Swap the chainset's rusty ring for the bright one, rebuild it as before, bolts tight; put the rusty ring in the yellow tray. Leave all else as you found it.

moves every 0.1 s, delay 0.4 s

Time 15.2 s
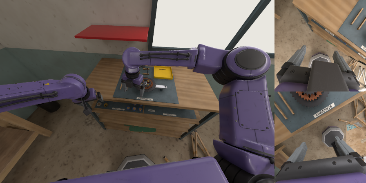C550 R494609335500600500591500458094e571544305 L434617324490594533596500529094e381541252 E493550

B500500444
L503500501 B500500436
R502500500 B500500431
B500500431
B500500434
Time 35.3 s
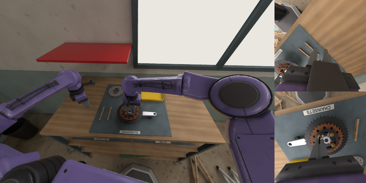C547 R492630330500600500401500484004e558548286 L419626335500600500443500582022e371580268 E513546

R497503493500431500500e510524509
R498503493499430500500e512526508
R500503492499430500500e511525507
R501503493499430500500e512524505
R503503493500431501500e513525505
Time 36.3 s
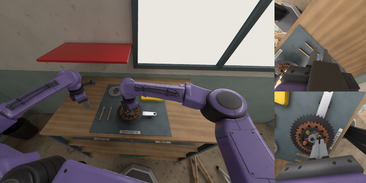C547 R490630325500600501566500424004e566567292 L419626336500600500443500582022e371580268 E513546

R507503501499431500500e507527500
R507503502499431500500e506529499
R506503503499434500500e502528499
R504503503500454500500e501520499
R502503501500476500500e501511499
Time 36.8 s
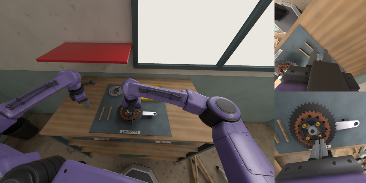C547 R493630324500600501598500521004e571578292 L419626335500600500443500582022e371580268 E513546

hold
hold
hold
R500500500
R500497500
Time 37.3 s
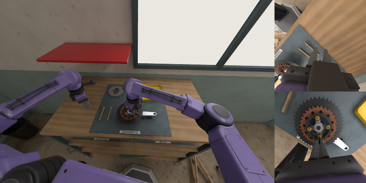C547 R494630325500600501568500574004e571585292 L419626336500600500443500582022e371580268 E513546

R500493500
R500491500500504500500
R498493501500523500500
R495496502500545500500e495481501
R492498503500560500500e495477500
R491498503500565500500e492476500
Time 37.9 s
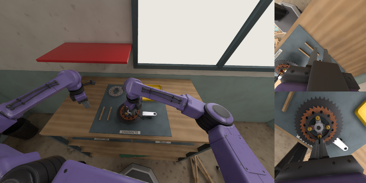C547 R494629324500600500567500574004e571584292 L419627335500600500443500582022e371580267 E513546

R491498503500566500500e492476499
R491497503500567500500e488475499
R491497504500567500500e487475498
R491497504500567500500e486474497
R491497504500567500500e486475496
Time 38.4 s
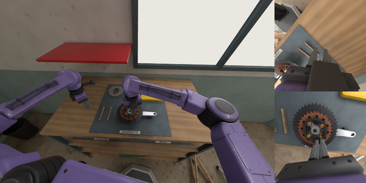C547 R492628325500600500600500508004e568574292 L419626335500600500443500582022e371580267 E513546

R491497504501567500500e485476495
R491498504501566500500e484477494
R491498504500566500500e483478493
R491498503500567500500e483480493
R492499503500567500500
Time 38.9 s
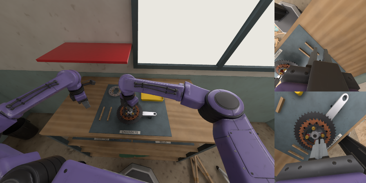C547 R487626327500600500558500418004e562563291 L419626335500600500443500582022e371580268 E513546

R493500503500567500500 L500500500
R494501503500566501500e482482491
R494502502500566501500e482484491
R495503502500565500500e482487491
R496505502500560500500e483488491
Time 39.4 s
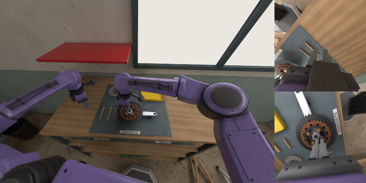C547 R483626329501600500459500409004e554553287 L419626335500600500443500582022e371580268 E513546

R497507501500551500500e485492493
R498505501500533500500
R500502500500516500500
hold
hold
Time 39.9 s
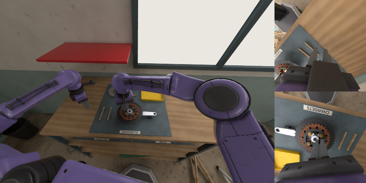C547 R481627330500600500401500483004e546547283 L419626335500600500443500582022e371580268 E513546

R500500500
R500500500
hold
hold
R501501500
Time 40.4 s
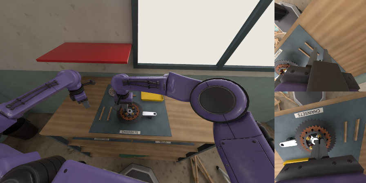C547 R481628330500600500400500504004e545547283 L419626335500600500443500582022e371580268 E513546

R501503500
R500504500
R500504500
R500504500
R500504500
R499503500500495500500
R499501500500489500500
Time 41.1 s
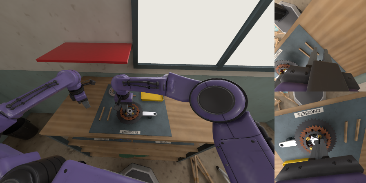C547 R481630330500600500400500504004e545547283 L419626335500600500443500582022e371580268 E513546

R497501499500476500500
R496501499500462500500e507512507
R495501498500448500500e509517510
R494501496500438501500e511519511
R494501495499433501500e510520510
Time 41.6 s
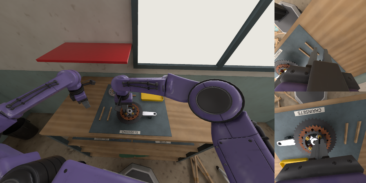C547 R480630330500600500400500492004e545548284 L419626336500600500443500582022e371580268 E513546

R495501494499431501500e510520509
R497501493499431500500e510521509
R498501492500431500500e511520508
R500501492500431500500e512520508
R501501492499431500500e512522507
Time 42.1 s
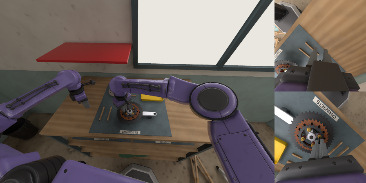C547 R478630329500600500445500416004e549556288 L419626335500600500443500582022e371580268 E513546

R503501493499431500500e511522507
R504501493499432500500e511522506
R505501494499432500500e514522504
R506501495499431500500e512523504
R507501497499431500500e512524503
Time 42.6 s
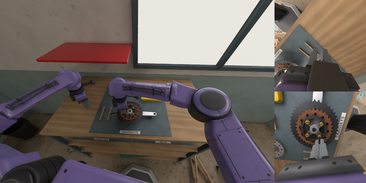C547 R478630325501600501546500411004e554564291 L419626336500600500443500582022e371580268 E513546

R507501498499431500500e509526503
R507501500499431500500e507526502
R507501501499431500500e506524501
R507501503499432500500e504525500
R506501503500435500500e502522500
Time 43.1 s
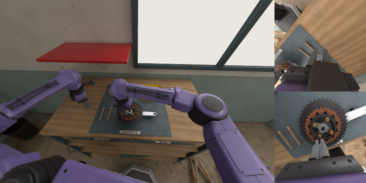C547 R481630324500600501600500496004e559574293 L419626336500600500443500582022e371580268 E513546

R504501503500455500500e502517499
R502501501500477500500
hold
hold
hold
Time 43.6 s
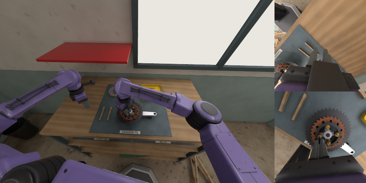C547 R483630325500600500559500580004e561584293 L419626335500600500443500582022e371580267 E513546

R500498499
R500495499
R500491499
R500490499500504500500
R501493502500523500500
R501497504500544500500e501485500
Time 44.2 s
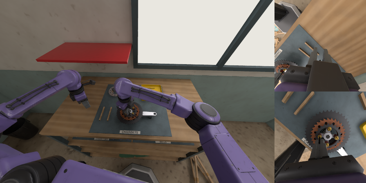C547 R483630325500600500554500584004e560584292 L419626335500600500443500582022e371580267 E513546

R501499507500560500500e499482500
R500499506500565500500e499480499
R500499507500566500500e498476498
R500498507500566500500e496478498
R500498507500566500500e496478497
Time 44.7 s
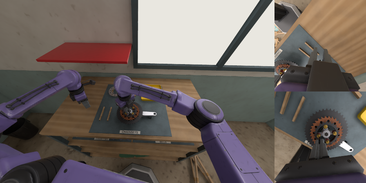C547 R484627326500600500585500553004e560579293 L419627336500600500443500582022e371580267 E513546

R501498507500567500500e495478497
R501498508500567500500e494478496
R501498508500566500500e494479495
R501498508500566500500e492480495
R500498507500566500500e491480494
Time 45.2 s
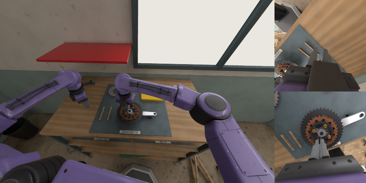C547 R483627329500600500589500455004e558568292 L419626335500600500443500582022e371580268 E513546

R500498508500567500500e490482494
R501498507500566500500e489482494
R501498507500566500500e489483493
R501499507500566500500e488484493
R500499507500567500500e486486493
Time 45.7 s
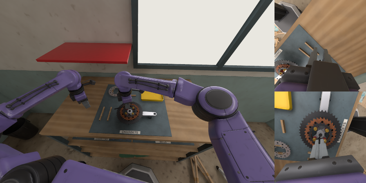C547 R484626333500600500507500400004e555559290 L419626335500600500443500582022e371580268 E513546

R500500507500567500500e486486492
R500500506500566500500e486487492
R501501506500566500500e487488491
R501501505500566500500e489493494
R501501505500566500500e494499498
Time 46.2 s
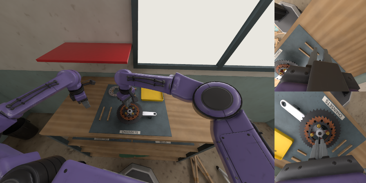C547 R484626336500600500418500443004e549553286 L419626336500600500443500582022e371580268 E513546

R500502504500566500500e497502500
R500503504500566500500e498504501
R500505503500560500500e500505502
R500506502500551500500e499504502
R500505501500533500500e499502501
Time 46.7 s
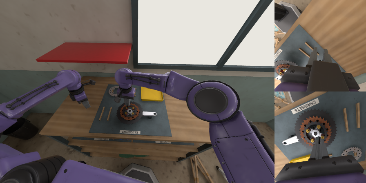C547 R484626339500600500408500540004e545550284 L419626336500600500443500582022e371580268 E513546

hold
hold
hold
hold
hold
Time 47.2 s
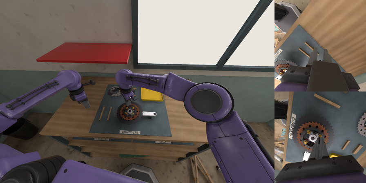C547 R484629340500600500454500589004e544552285 L419627336500600500443500582022e371580268 E513546

hold
R501501500
R501502501
R501503501
R501504500
R500504500
R500504500
R500503500500495500500
R500501501501489500500
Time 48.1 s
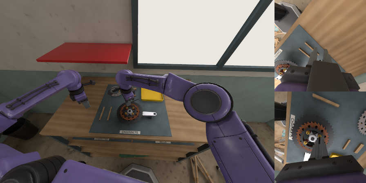C547 R484629340500600500454500589004e544552285 L419627335500600500443500582022e371580268 E513546

R499501502500476500500
R498501503500462500500e503513506
R496501503500447500500
R494501503500436500500
R493501502500431500500e502521507
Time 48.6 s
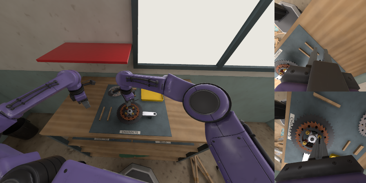C547 R484631340500600500447500585004e544553286 L419627336500600500443500582022e371580268 E513546

R492501501500429500500e501522507
R492501499500429501500e503519506
R493501497499428501500e502517505
R493501496499428501500e503517504
R494501494500429500500e504515504
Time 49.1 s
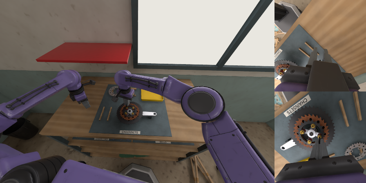C547 R482630341501600500401501514004e545561288 L419626335500600500443500582022e371580267 E513546

R496501493500429500500e506515504
R497501492500429500500e507515504
R499501492499428500500e507516504
R500501492499428500500e509516503
R502501492499429500500e510515503
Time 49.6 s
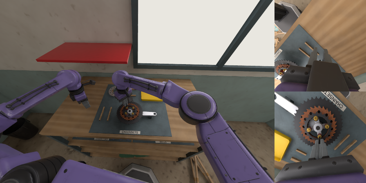C547 R479630340501600501442501418004e546567290 L419626335500600500443500582022e371580268 E513546

R504501492499429500500e511517503
R505501493499429500500e510519503
R506501495499429500500e510518502
R507501496499429500500e509518502
R508501498499428500500e509520500
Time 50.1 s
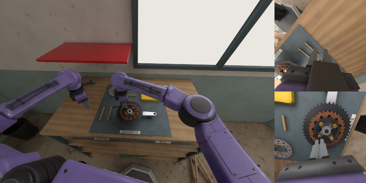C547 R478630337500600501547501412004e550574292 L419626336500600500443500582022e371580268 E513546

R508501499499428500500e507520500
R508501501500429500500e505519500
R507501503500429500500e502518499
R506501504500433500500e499517499
R504501503500453500500e498513499
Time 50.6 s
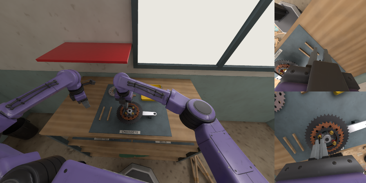C547 R481630335500600500600500502004e554582292 L419626336500600500443500582022e371580268 E513546

hold
R501501500500493500500
hold
hold
R500497499
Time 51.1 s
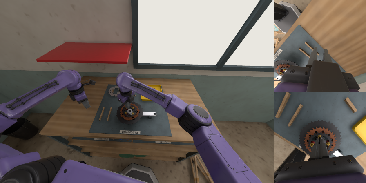C547 R484630336500600500558500582004e554589292 L419626336500600500443500582022e371580268 E513546

R500494499
R500491499
R501491499500504500500
R502494500500523500500
R504497501500544500500e504488502
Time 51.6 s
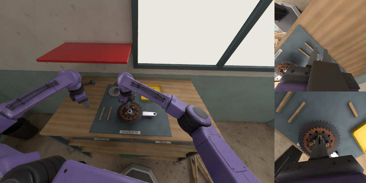C547 R484630336500600500556500583004e554588292 L419627335500600500443500582022e371580267 E513546

R505499502500559500500e507486501
R506499501499565500500e505484502
R506498501500566500500e506482501
R506498501500566500500e507482500
R506499501500566500500e505480500
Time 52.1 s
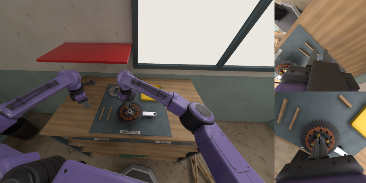C547 R485627337500600500585500552004e556584292 L419626335500600500443500582022e371580267 E513546

R506499501500566500500e505480499
R506498501500567500500e505479498
R506498501500567500500e504480498
R507498501500567500500e503481498
R507499501500566501500e503481498
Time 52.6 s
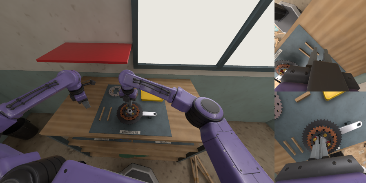C547 R487627337500600500589500454004e559575293 L419626335500600500443500582022e371580268 E513546

R506499501500566501500e503479496
R506499501499566500500e499480496
R506498502499566500500e498480495
R506499502500566500500e498480495
R505499501500566500500e498480494
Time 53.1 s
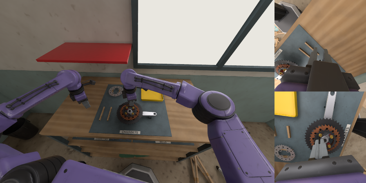C547 R490626338500600501516501401004e560568292 L419626336500600500443500582022e371580268 E513546

R505500500500566500500e496479493
R505500501500566500500e495481493
R505500501500566500500e494480492
R505501501500567500500e492481492
R504501501500567500500e491482491
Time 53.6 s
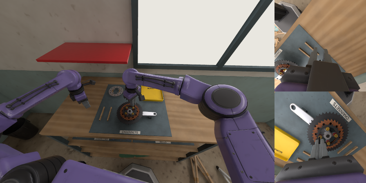C547 R493626338500600500418500443004e559557289 L419626336500600500443500582022e371580268 E513546

R504502501500566500500e489483491
R503502501500565500500e488484491
R502504500500559500500
R502505500500551500500
R501504500501533500500
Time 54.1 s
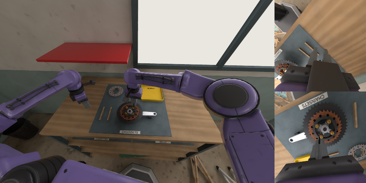C547 R495627339500600500409500541004e555549286 L419626335500600500443500582022e371580268 E513546

hold
hold
hold
hold
hold
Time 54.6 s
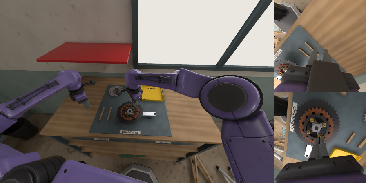C547 R495629339500600500454500589004e550544283 L419627335500600500443500582022e371580268 E513546

hold
R501501501
R501503501
R501504501
R501504500
R501504500
R501504500
R500504501500495500500
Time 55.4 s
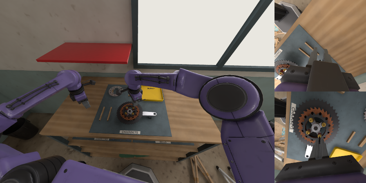C547 R495629339500600500454500589004e550545283 L419626335500600500443500582022e371580268 E513546

R500502502500489500500e504507504
R499501503500476500500
R498501504500462500500
R496501504500447500500e508517509
R494501504500437500500e509521511
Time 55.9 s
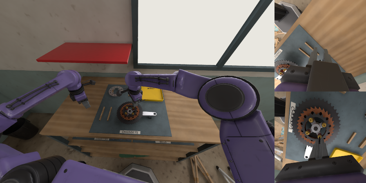C547 R495631340500600500450500586004e551546284 L419626336500600500443500582022e371580268 E513546

R493501503500432500500e509522510
R493501502500431501500e507522510
R492501500500430501500e507521508
R493501498500430501500e506519507
R493501497500430500500e505519506
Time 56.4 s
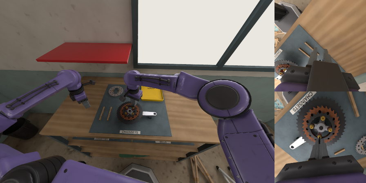C547 R493630341501600500403501526004e554553287 L419626336500600500443500582022e371580268 E513546

R494501495500430500500e507518505
R495501494500430500500e508519505
R496501493500430501500e509519505
R498501492499430501500e511520504
R500501492499430501500e511520504
